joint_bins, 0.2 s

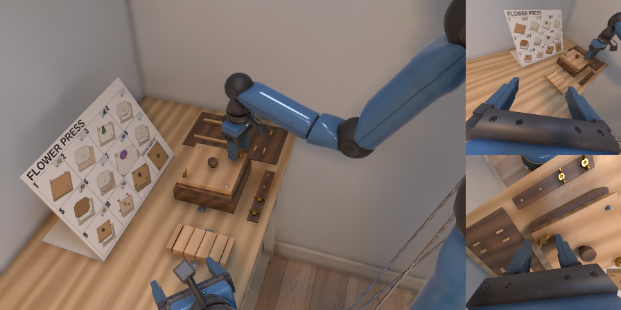R joints 13 18 84 0 -102 4, 538 -318 896, 0 0 -100, 29 96 0, 48. L joints 26 -7 127 55 -91 125, 472 206 1073, 61 -61 -50, -71 -70 0, 94. Torso joints 759. Base. Camera 264 556 1757, 23 -68 -69, -95 -31 0

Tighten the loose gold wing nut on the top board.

127 125 132 127 127 197 129 128 129 127 128 128 128 255 128 128 128 128
